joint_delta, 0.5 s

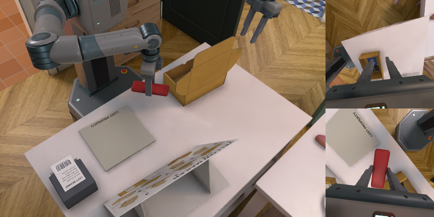R joints 111 33 -99 97 107 -91 27, 608 -159 127, -1 0 -100, -60 80 0, 51. L joints 110 22 -87 40 107 -108 -76, 758 245 256, -3 -21 -98, 99 -16 0, 45. Torso joints 554. Base. Camera 1187 -677 1021, -42 43 -80, 69 72 3

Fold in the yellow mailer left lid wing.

R464324535377486501253494 L500500500500500500500500 B500500500
